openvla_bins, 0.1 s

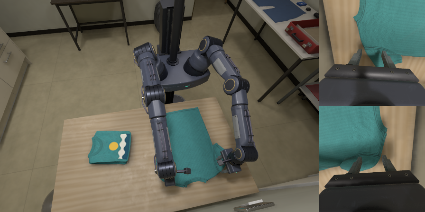R 58 370 827, 13 51 85, 10 85 -52, 60. L 340 325 859, -15 54 83, -18 -84 51, 60. Base. Camera 969, 1 -53 -85

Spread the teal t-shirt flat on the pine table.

128 121 123 128 128 128 140 127 121 123 128 128 128 138 128 128 128
